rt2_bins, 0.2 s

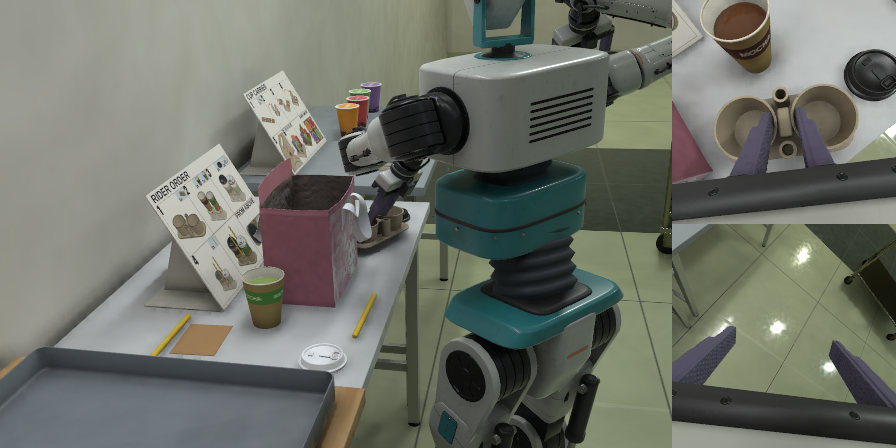R 323 -561 408, 41 -48 -78, -41 -86 31, 128. L 582 -107 68, 54 9 -84, 17 -99 0, 32. Base. Camera -882 1075 775, 76 -55 -36, -60 -80 -5

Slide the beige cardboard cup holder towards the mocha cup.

0 128 128 128 128 128 128 0 128 129 127 128 128 128 196 128 128 128
